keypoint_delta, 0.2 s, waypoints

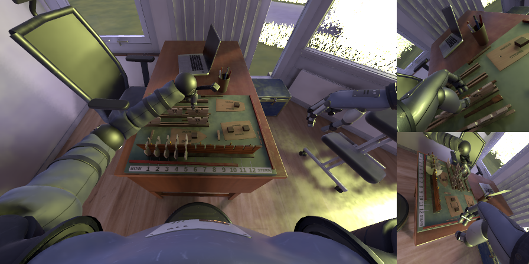R 369 318 250, -1 100 0, -76 0 66, 20, tips 15 29 125, 24 64 125, 6 64 125, -10 40 66, -21 39 60. L -25 463 487, 1 100 0, -1 0 -100, 16, tips 15 -31 125, 24 -62 125, 7 -62 125, -10 -40 66, -21 -39 59. Base. Head 0 54. Camera 569, 0 82 58, 100 0 0

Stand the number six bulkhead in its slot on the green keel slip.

R499500500498499503505500497t500500500i500500500m500500500r500500500l500500500 L500522499498500505498500496t500497500i500502500m500502500r500500500l500500500 B500500500
